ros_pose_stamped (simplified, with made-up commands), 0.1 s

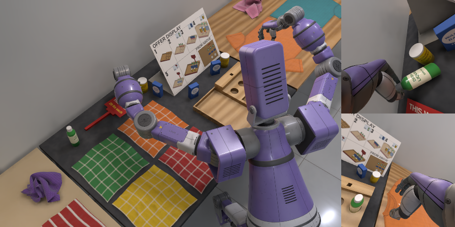R 637 -298 212, 0 0 -100, 96 27 0, 48, tips 15 15 125, 24 78 126, 6 78 125, -10 40 66. L 704 469 76, 11 31 -94, -94 35 0, 9, tips 15 -29 124, 16 -62 125, 6 -44 65, -10 -42 57. Base. Camera -501 544 1256, 62 -17 -77, -31 -95 -3
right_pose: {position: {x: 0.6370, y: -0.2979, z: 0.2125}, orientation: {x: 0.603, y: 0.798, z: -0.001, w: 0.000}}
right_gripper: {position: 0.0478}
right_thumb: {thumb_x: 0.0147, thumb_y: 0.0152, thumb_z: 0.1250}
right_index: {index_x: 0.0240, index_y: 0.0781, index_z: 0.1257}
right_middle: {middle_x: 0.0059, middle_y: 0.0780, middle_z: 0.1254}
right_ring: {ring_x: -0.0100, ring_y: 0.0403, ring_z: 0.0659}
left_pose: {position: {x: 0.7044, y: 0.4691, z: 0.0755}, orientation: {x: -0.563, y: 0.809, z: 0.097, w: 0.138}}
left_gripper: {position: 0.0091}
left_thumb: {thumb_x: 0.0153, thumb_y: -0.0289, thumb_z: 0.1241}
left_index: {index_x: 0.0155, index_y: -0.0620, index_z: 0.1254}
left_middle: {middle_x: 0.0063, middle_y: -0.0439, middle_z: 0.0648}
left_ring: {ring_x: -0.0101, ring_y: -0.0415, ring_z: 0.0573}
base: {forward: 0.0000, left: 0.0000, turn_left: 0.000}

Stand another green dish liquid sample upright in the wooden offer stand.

right_pose: {position: {x: 0.6369, y: -0.2979, z: 0.2126}, orientation: {x: 0.603, y: 0.798, z: -0.001, w: 0.000}}
right_thumb: {thumb_x: 0.0148, thumb_y: 0.0159, thumb_z: 0.1250}
right_index: {index_x: 0.0239, index_y: 0.0781, index_z: 0.1257}
right_middle: {middle_x: 0.0058, middle_y: 0.0781, middle_z: 0.1253}
right_ring: {ring_x: -0.0100, ring_y: 0.0406, ring_z: 0.0654}
left_pose: {position: {x: 0.7019, y: 0.4627, z: 0.0842}, orientation: {x: -0.564, y: 0.809, z: 0.094, w: 0.135}}
left_gripper: {position: 0.0000}
left_thumb: {thumb_x: 0.0156, thumb_y: -0.0362, thumb_z: 0.1227}
left_index: {index_x: 0.0164, index_y: -0.0553, index_z: 0.1237}
left_middle: {middle_x: 0.0062, middle_y: -0.0439, middle_z: 0.0647}
left_ring: {ring_x: -0.0100, ring_y: -0.0416, ring_z: 0.0572}
base: {forward: -0.0003, left: 0.0000, turn_left: 0.000}
